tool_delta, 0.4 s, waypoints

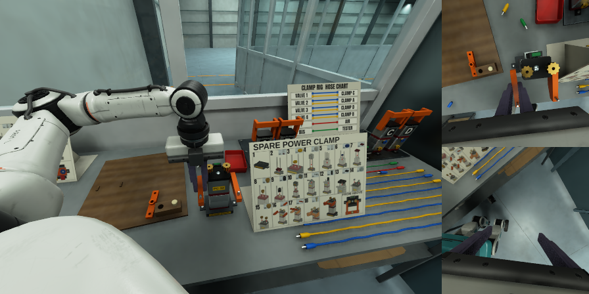R 363 213 -117, 0 100 0, 81 0 -59, 128. L -61 363 302, 0 100 1, 99 0 14, 15. Base. Head 36 36. Camera 540, 0 59 81, 100 0 0

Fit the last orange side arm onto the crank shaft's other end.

R500500500 L500511499500500500485 B500500500 E500500
